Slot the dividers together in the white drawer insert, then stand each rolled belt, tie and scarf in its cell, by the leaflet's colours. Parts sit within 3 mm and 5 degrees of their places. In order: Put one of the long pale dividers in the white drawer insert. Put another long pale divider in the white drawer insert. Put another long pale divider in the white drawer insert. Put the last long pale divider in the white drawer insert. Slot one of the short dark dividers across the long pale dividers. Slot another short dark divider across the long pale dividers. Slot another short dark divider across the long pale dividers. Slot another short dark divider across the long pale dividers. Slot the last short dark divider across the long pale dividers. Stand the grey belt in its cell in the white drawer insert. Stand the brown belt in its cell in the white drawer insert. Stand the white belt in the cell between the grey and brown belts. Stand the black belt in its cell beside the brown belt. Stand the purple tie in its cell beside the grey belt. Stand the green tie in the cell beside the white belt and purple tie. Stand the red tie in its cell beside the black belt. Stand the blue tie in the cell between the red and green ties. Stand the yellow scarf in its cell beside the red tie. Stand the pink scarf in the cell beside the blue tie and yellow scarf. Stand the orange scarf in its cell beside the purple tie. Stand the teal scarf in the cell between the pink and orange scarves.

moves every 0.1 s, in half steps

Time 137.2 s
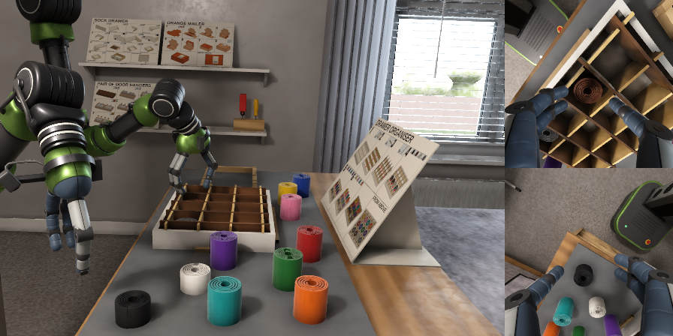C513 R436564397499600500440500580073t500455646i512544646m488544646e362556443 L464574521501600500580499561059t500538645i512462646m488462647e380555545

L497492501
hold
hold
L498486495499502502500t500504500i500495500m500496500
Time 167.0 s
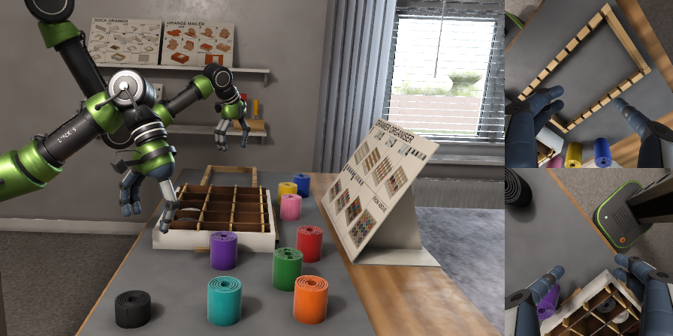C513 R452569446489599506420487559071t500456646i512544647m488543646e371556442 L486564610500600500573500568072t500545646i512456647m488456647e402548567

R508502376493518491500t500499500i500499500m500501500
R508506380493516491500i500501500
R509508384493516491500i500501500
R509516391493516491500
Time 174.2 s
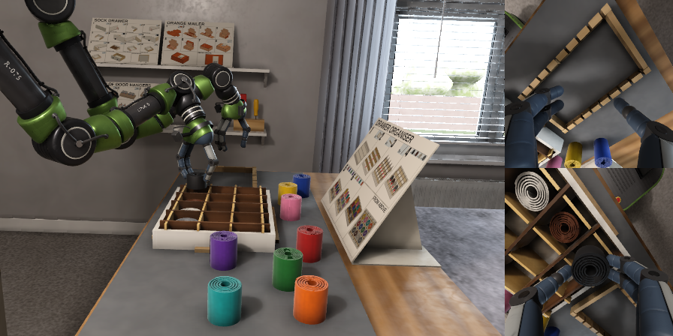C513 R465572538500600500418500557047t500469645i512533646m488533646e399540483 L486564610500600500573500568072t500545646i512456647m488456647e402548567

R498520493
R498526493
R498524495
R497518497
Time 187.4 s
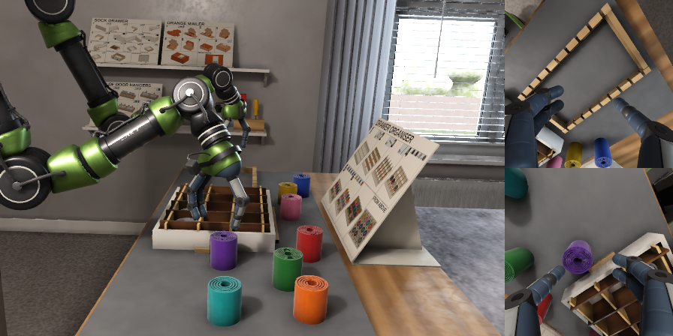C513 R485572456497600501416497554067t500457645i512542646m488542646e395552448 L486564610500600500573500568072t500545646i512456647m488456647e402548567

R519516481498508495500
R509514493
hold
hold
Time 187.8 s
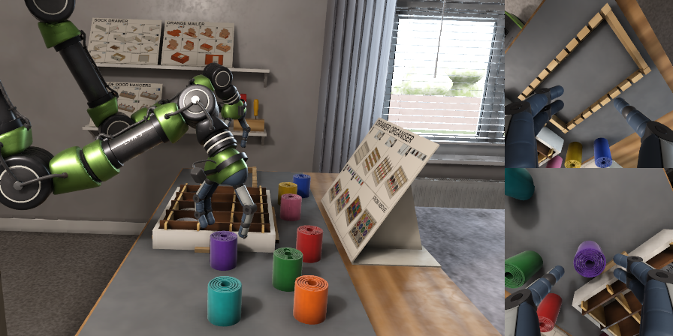C513 R488574454499600500418500557071t500455646i512543646m488544646e396551447 L486564610500600500573500568072t500545646i512456647m488456647e402548567

R496500499501500498500
hold
hold
R498510499t500504500i500496500m500496500
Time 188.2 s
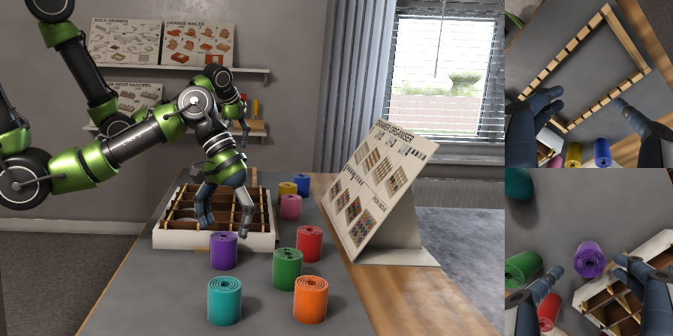C513 R488574454500600500418500557072t500455646i512544646m488544646e395552447 L486564610500600500573500568072t500545646i512456647m488456647e402548567

R498522499500498500500t500505500i500495500m500495500
R498528499i500495500m500495500
R498526499500498500500t500505500i500495500m500495500
R498518499500498500500t500505500i500495500m500495500
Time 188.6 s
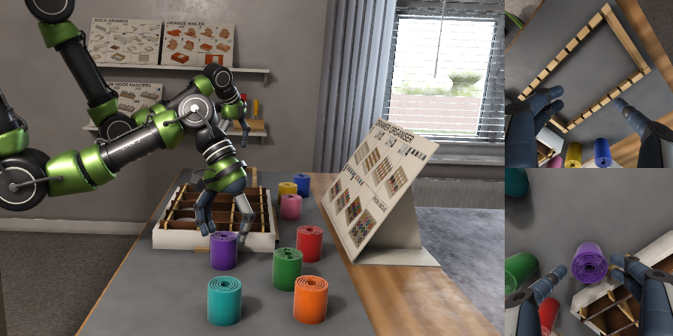C513 R488579454500600500417500556061t500460646i512538646m488539646e394552447 L486564610500600500573500568072t500545646i512456647m488456647e402548567

Rt500505500i500495500m500495500
Rt500505500i500495500m500495500
Rt500505500i500495500m500495500
Rt500505500i500495500m500495500
R499496497t500501500i500499500m500499500
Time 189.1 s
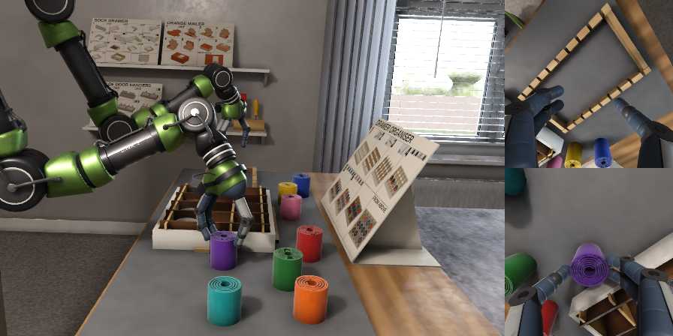C513 R488580454500600500417500556050t500466646i512532647m488533647e393552447 L486564610500600500573500568072t500545646i512456647m488456647e402548567

R498482499t500508498i500495499m500495499
R497466501t500515496i500490498m500490498
R497442509t500519495i500486497m500486497
R495426521
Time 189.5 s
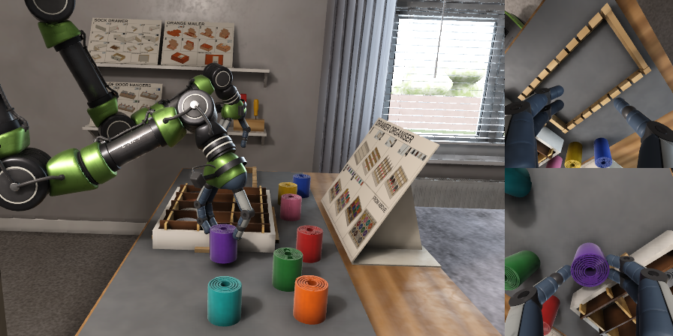C513 R488575454500600500417500556048t500468645i512532646m488533647e395552447 L486564610500600500573500568072t500545646i512456647m488456647e402548567

R490420545i500485497m500484497
R485430567500502500500
R479452590
R477474602
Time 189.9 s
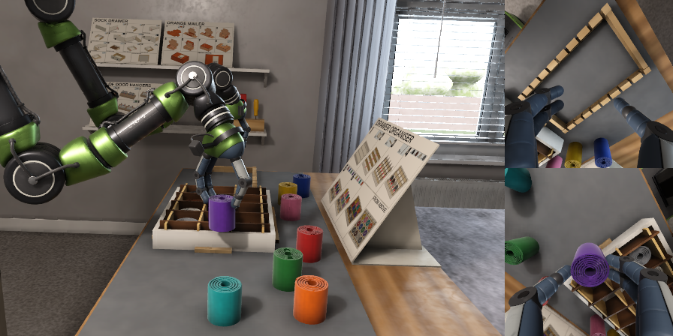C513 R486563465500600500418500557047t500468645i512532646m488533647e400550452 L486564610500600500573500568072t500545646i512456647m488456647e402548567

R478492600
R480504588500502500500
R486508565
R489512543
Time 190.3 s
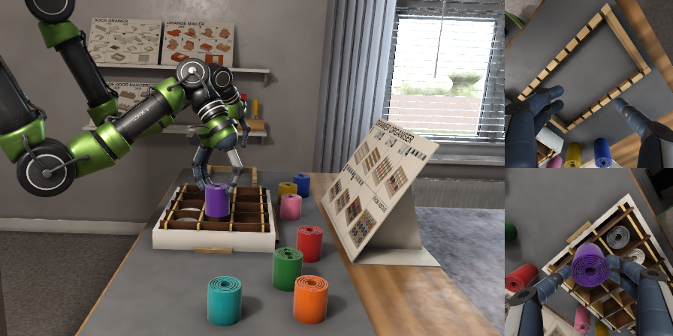C513 R483562480500600499418501557047t500468645i512532646m488533647e400548458 L486564610500600500573500568072t500545646i512456647m488456647e402548567

R494510523502500501500
R496510511
hold
hold
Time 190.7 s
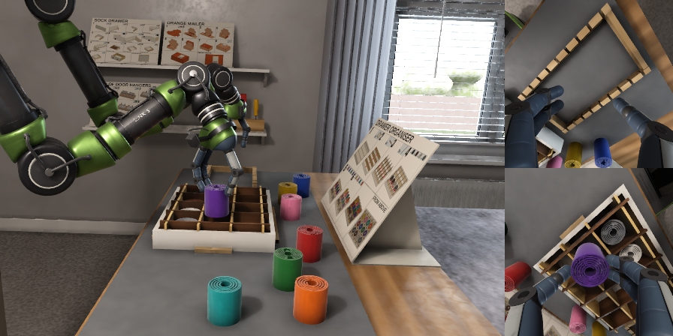C513 R482564485500600500418500557047t500468645i512532646m488533647e400548459 L486564610500600500573500568072t500545646i512456647m488456647e402548567

hold
R497514497502500501500
R497530497
R497546497
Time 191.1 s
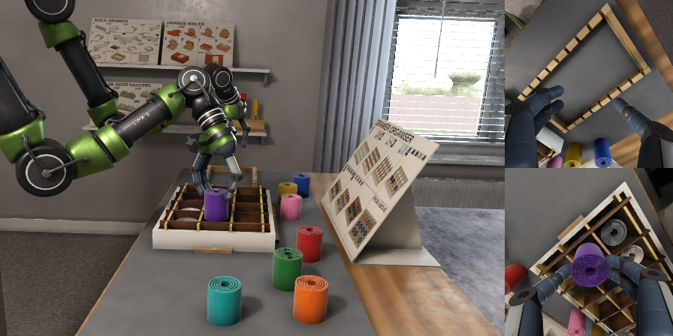C513 R482568485500600501418499557047t500468645i512532646m488533647e399549458 L486564610500600500573500568072t500545646i512456647m488456647e402548567

R497552497502500501500
R496548499
R498538499
R498524499
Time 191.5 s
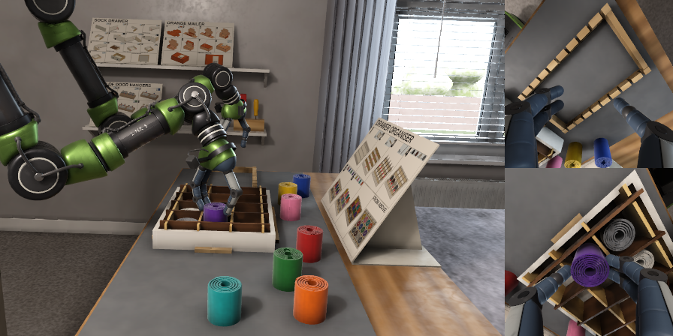C513 R482576485499600501418499557047t500468645i512532646m488533647e396550457 L486564610500600500573500568072t500545646i512456647m488456647e402548567

R499514497
R499508497
hold
hold
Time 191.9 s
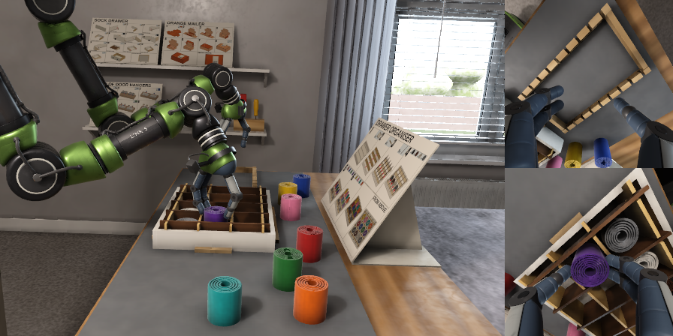C513 R482578485499600501418499557047t500468645i512532646m488533647e396550456 L486564610500600500573500568072t500545646i512456647m488456647e402548567

hold
Rt500513498i500489498m500488498
Rt500504499i500496499m500496499
Rt500499500i500501500m500501500
Rt500498500i500502500m500502500
Rt500497500i500503500m500503500
Rt500496500i500504500m500504500
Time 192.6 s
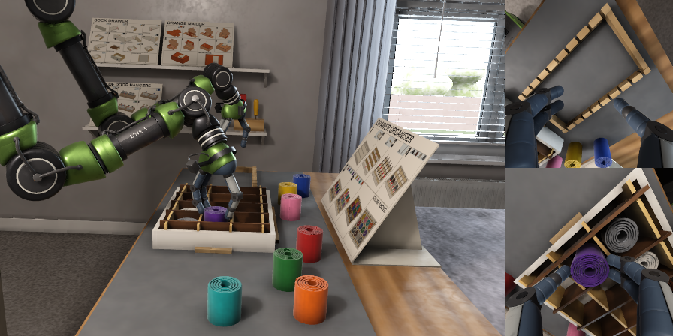C513 R482578485499600501418499557053t500465645i512534647m488535647e396550456 L486564610500600500573500568072t500545646i512456647m488456647e402548567

Rt500497500
Rt500498500i500503500m500502500
hold
R496490499t500499500
R496480499
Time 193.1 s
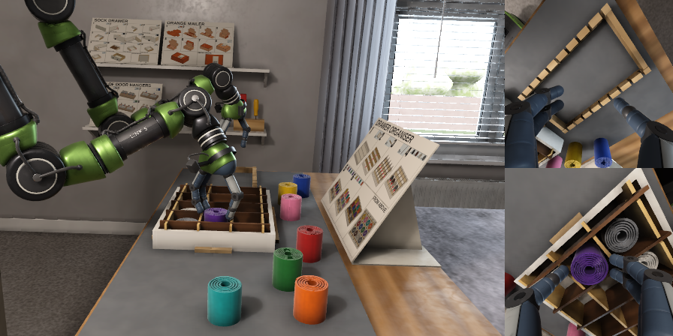C513 R482577485499600501418499557059t500462645i512538646m488538647e396550456 L486564610500600500573500568072t500545646i512456647m488456647e402548567

R498476499
R499478497
R499484497
hold
